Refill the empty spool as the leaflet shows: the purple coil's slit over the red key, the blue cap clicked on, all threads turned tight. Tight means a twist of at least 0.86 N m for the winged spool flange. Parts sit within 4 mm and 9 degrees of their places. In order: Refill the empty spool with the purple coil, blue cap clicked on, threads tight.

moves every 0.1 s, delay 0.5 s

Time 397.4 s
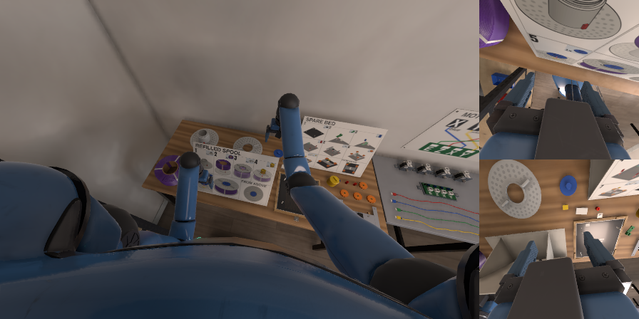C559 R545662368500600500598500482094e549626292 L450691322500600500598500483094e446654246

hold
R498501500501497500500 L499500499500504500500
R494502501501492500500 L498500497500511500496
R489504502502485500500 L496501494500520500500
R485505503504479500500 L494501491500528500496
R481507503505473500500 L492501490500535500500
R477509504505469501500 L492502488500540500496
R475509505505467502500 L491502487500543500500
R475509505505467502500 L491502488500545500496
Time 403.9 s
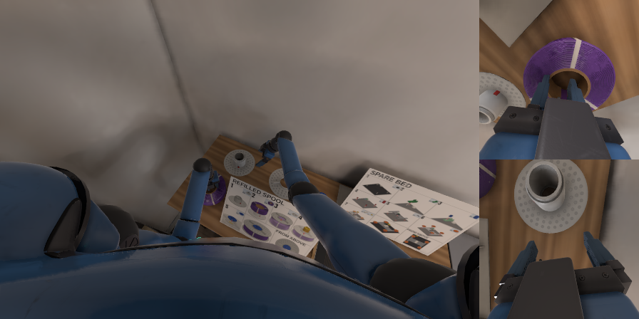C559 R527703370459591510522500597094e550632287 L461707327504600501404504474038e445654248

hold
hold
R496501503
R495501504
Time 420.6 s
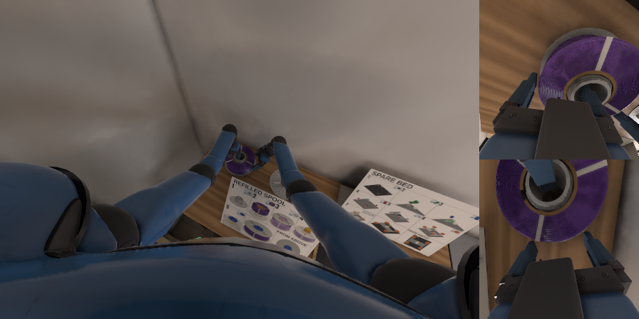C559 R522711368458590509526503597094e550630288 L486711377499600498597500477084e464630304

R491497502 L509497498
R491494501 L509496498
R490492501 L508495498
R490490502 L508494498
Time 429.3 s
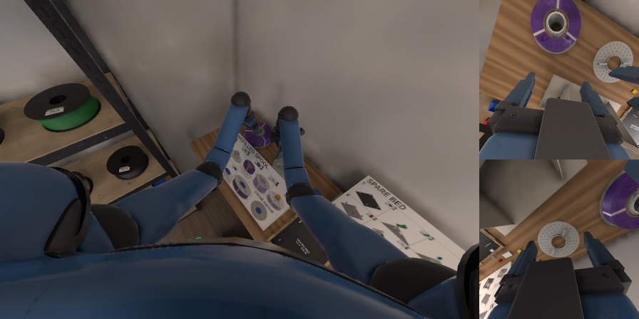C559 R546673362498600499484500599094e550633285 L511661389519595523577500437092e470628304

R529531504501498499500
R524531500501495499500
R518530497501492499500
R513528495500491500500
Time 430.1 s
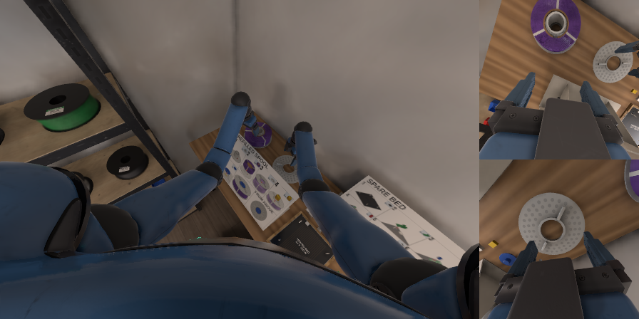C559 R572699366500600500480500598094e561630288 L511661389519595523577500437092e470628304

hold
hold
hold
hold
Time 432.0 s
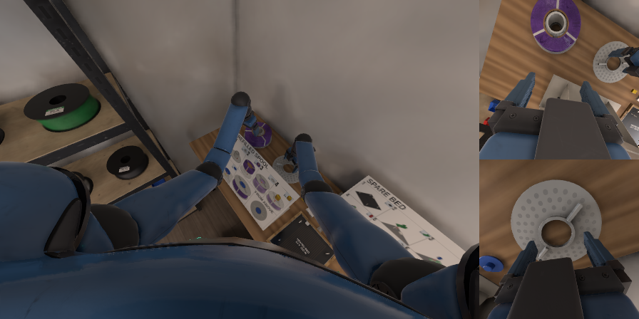C559 R575713362500600500467500594094e562630287 L511661389519595523577500437092e470628304

R500499500
R500499500500500500474
hold
hold
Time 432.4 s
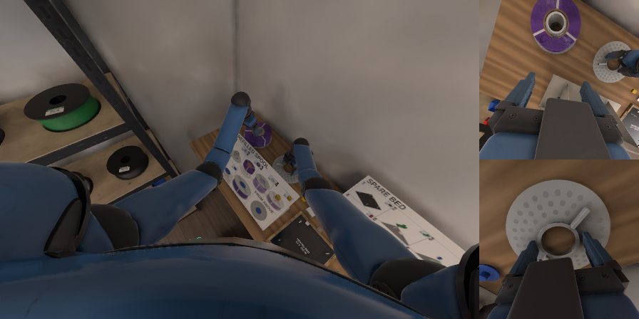C559 R575720361500600500467500594090e562629289 L511661388519595523577500437092e470628304

hold
hold
hold
R499493501500498500500
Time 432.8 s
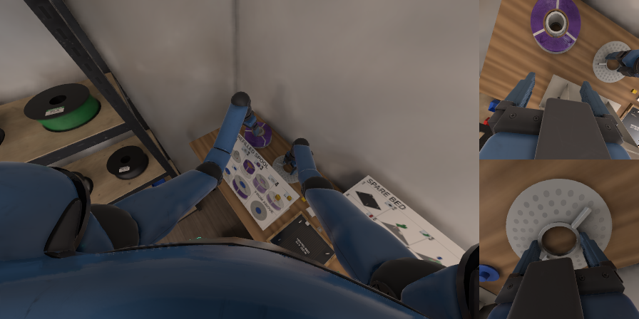C559 R575720361500600500467500594081e562628289 L511661389519595523577500437092e470628304

R499486503500496500500
R499484508500490500500
R498483511499483501500
R496475511499478500500
R494468507500475500500
R493468503500477500500
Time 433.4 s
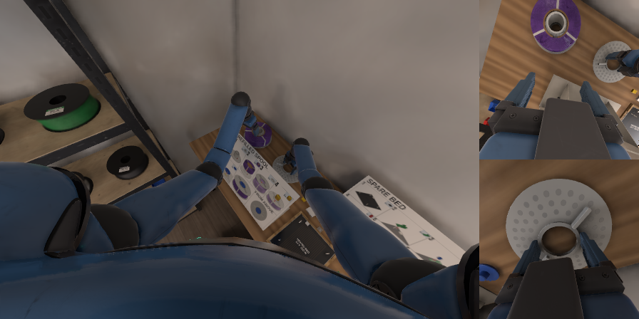C559 R575718362500600500466500594081e562629289 L511661389519595523577500437092e470628304

R494471501500481500500
R495478501500486500500
R497486500500491500500
R499493500500495500500
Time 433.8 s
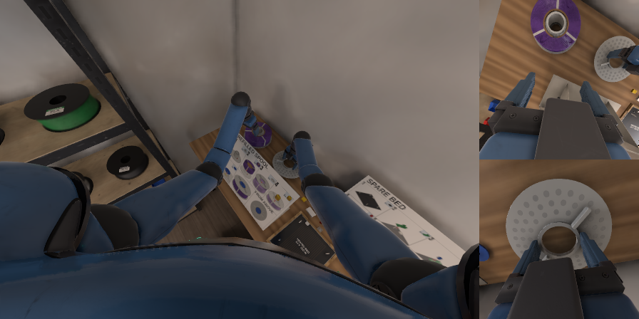C559 R574710366500600499445501583081e562627291 L511661388519595523577500437092e470628304

hold
hold
hold
hold
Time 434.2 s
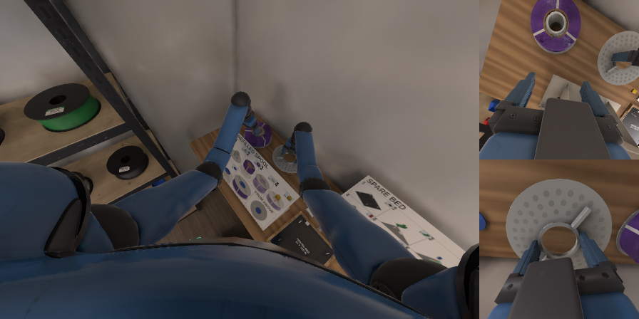C559 R571697367500600500422500563081e560629289 L511661389519595523577500437092e470628305

B502502500
B505506500
R499500501 B509510499
B514514499
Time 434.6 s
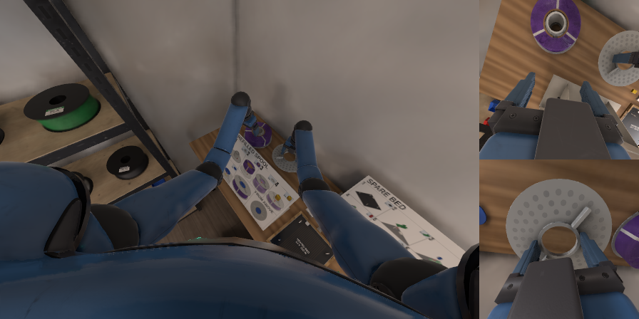C559 R571696367500600500420500559081e560629288 L511662388519595523577500437092e470628304

B517517500
B520520500
B523523499
B525526498
B526528499
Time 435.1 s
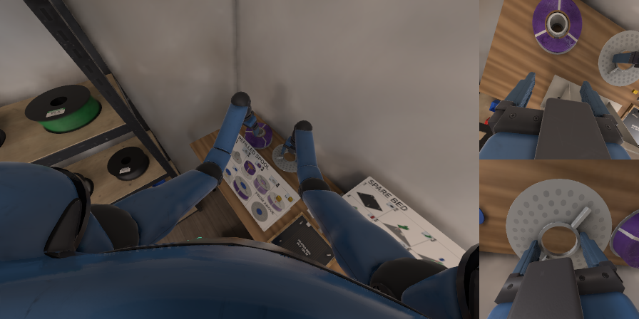C559 R571696368500600500420500560081e559629290 L511661389519595523577500437092e469628306

B528529499
B529529499
B530530499
B530531499
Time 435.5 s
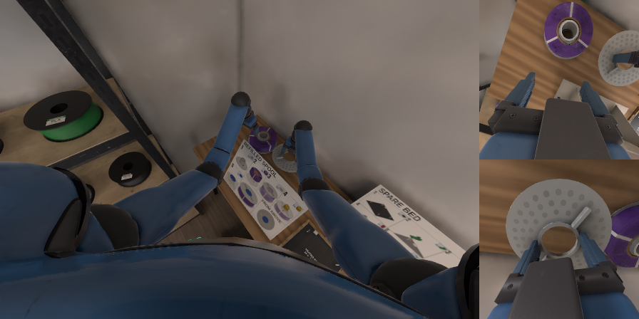C559 R571696368500600500420500560081e560629289 L511661389519595523577500437092e470628304

B529530498
B528529498
B527527499
B524525499
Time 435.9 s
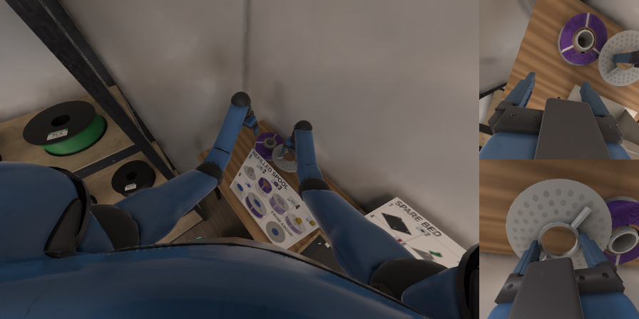C559 R571696368500600500420500560081e560629289 L511661389519595523577500437092e470628305

B521522499
B519520499
B517517500
B513513500
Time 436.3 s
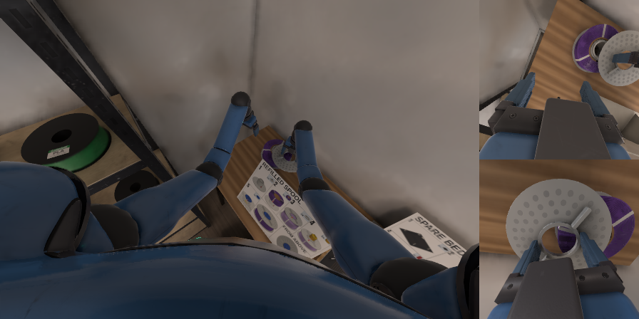C559 R571696367500600500420500560081e560629288 L511662388519596523577500437092e470628304

B509509500
B505505500
hold
hold
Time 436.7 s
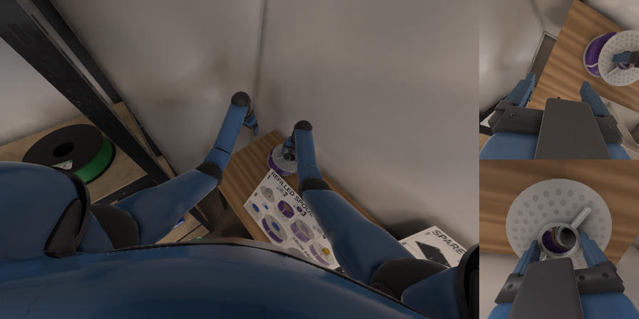C559 R571696367500600500420501560081e560629288 L511662388519596523577500437092e471628304

hold
hold
hold
hold
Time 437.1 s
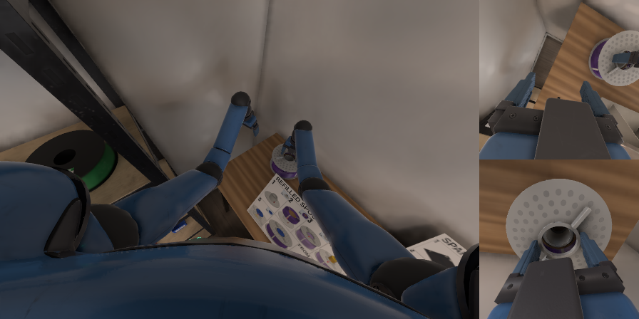C559 R571696367501600500420501560081e561629288 L511662388519596523577499437092e471628303

R500505501500498500500 L504507496501502499500
R500509500500495500500 L510516490502504499500
R501510499500495500500 L516526484502506498500
R501510499500495500500 L521533479503508497500
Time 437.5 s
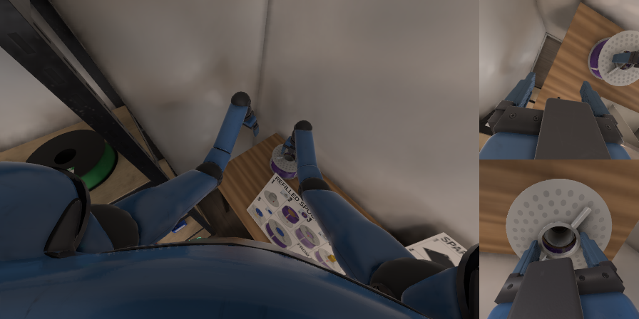C559 R571696368500600500420500560081e560629289 L511661389519595523577500437092e470628305

L525541475503510497500
R500500501 L527545473504512496500
L528547472504512495500
L527547472504512495500
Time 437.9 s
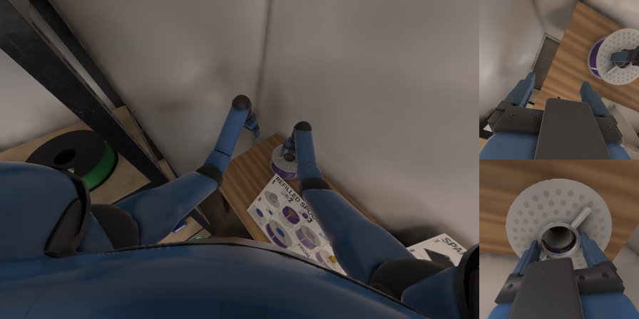C559 R571698367500600500418500557081e560629289 L513665386521595524575500434092e470630301

L528547472503512495500
L528546472503511496500
L525541474503510496500
L521535478502509496500
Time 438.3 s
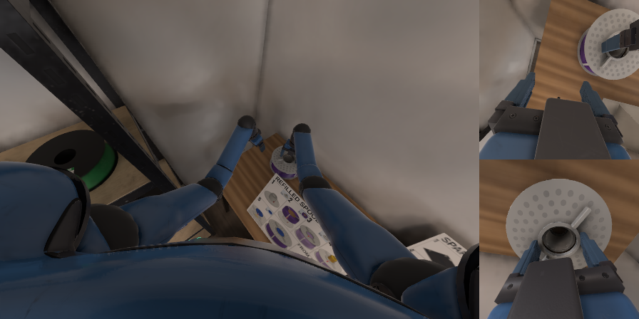C559 R571701368500600500415500553081e560628290 L524683376529593524565500424092e470638292

L515526484501506497500
L510515489501503498500
L505507494
hold
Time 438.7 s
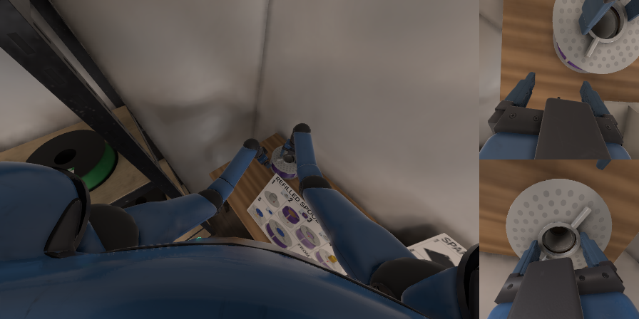C559 R571701368500600500415501553081e560628290 L536704364539589522550500413092e470642284

hold
hold
hold
hold
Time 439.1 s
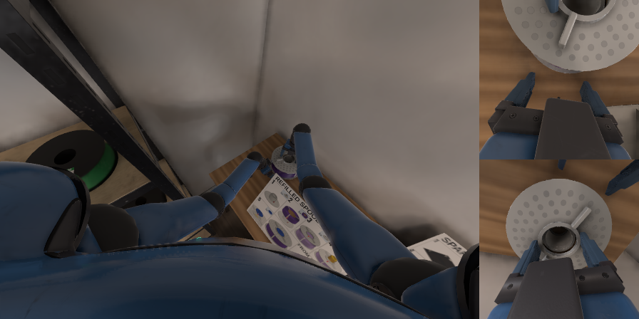C559 R571701368500600500415501553081e560628290 L543716356545587521541500409092e472642282

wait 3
R500501499
R500503499
R500504500
R500503500501501501500
R500502499501504501500
R500503499500508500500
